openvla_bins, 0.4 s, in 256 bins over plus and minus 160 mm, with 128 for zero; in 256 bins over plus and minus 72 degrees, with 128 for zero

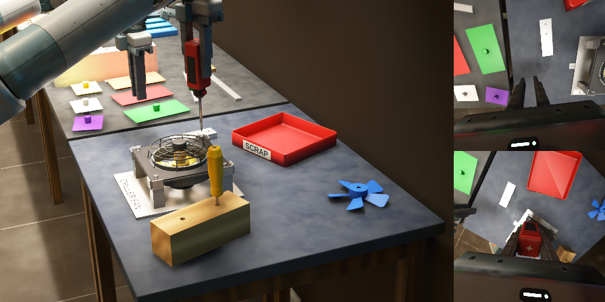R -65 -184 1659, 4 90 42, 74 26 -62, 42. L -224 -148 1869, 3 91 42, 46 36 -81, 22. Base. Camera 777, -3 -91 -42

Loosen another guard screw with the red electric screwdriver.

143 128 83 128 128 128 62 128 128 128 128 128 128 43 128 128 128
